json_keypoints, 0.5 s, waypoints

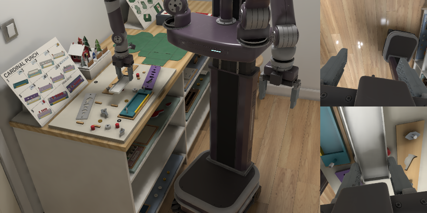R 213 -417 105, 0 0 -100, 27 -96 0, 53. L 364 424 340, 0 0 -100, 0 -100 0, 94. Base. Camera 1393 782 1048, -63 -53 -56, -60 80 -7
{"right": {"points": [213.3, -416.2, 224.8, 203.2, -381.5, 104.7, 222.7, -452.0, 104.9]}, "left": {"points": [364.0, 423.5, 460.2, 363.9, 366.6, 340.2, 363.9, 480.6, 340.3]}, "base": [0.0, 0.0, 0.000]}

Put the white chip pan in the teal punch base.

{"right": {"points": [241.1, -310.1, 195.8, 232.1, -276.1, 76.1, 249.7, -342.3, 75.6]}, "left": {"points": [364.7, 424.9, 459.5, 364.5, 367.8, 339.6, 364.5, 481.8, 339.5]}, "base": [-0.2, -0.3, 0.001]}
